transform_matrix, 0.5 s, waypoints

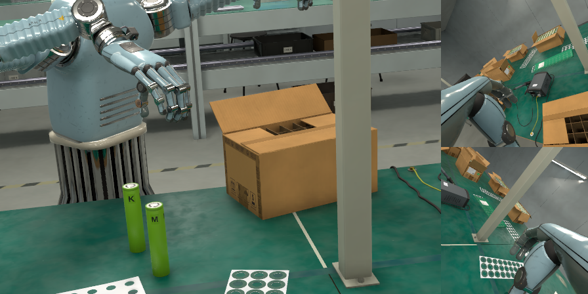R 536 -292 284, 5 -1 -100, 100 -8 5, 85, tips 16 36 127, 25 138 127, 6 138 127, -11 139 122, -27 140 107. L 491 197 425, 0 0 -100, -100 0 0, 108, tips 16 -23 126, 25 -155 127, 6 -155 127, -11 -156 122, -28 -156 103. Camera 1466 -1260 631, -60 74 -30, 79 61 -7
right matrix: 0.082 0.995 0.053 0.536 0.997 -0.082 -0.010 -0.292 -0.006 0.054 -0.999 0.284; gripper: 0.085; thumb: 0.016 0.036 0.127; index: 0.025 0.138 0.127; middle: 0.006 0.138 0.127; ring: -0.011 0.139 0.122; little: -0.027 0.140 0.107
left matrix: -0.001 -1.000 -0.001 0.491 -1.000 0.001 -0.001 0.197 0.001 0.001 -1.000 0.425; gripper: 0.108; thumb: 0.016 -0.023 0.126; index: 0.025 -0.155 0.127; middle: 0.006 -0.155 0.127; ring: -0.011 -0.156 0.122; little: -0.028 -0.156 0.103

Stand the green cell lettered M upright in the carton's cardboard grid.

right matrix: 0.282 0.943 0.176 0.576 0.959 -0.275 -0.061 -0.369 -0.009 0.186 -0.983 0.202; gripper: 0.057; thumb: 0.016 0.050 0.128; index: 0.025 0.121 0.127; middle: 0.006 0.121 0.127; ring: -0.011 0.121 0.122; little: -0.027 0.124 0.106
left matrix: -0.001 -1.000 0.000 0.491 -1.000 0.001 0.000 0.197 0.000 0.000 -1.000 0.425
